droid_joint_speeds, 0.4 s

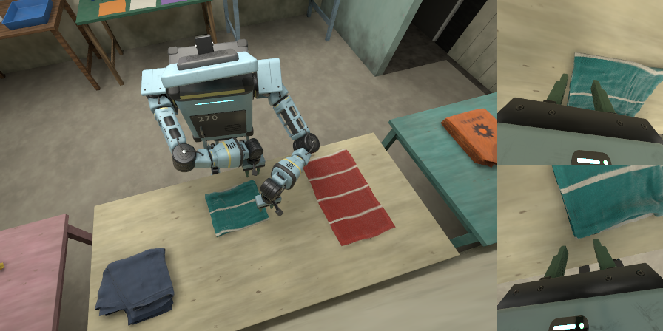R joints 92 -13 -105 91 -103 82 -83, 294 133 906, 8 -7 -99, 17 -98 8, 48. L joints 62 30 -55 92 59 -98 58, 489 174 906, 1 -8 -100, 16 -98 8, 45. Torso joints 502. Base. Camera 881 86 2000, -50 3 -86, 12 99 -4

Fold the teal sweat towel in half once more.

[0.00, 0.00, 0.00, -0.02, 0.01, -0.01, -0.02, 0.56, 0.01, -0.01, 0.00, -0.04, 0.00, 0.01, -0.02, 0.59, 0.000, 0.042, 0.004, -0.034]
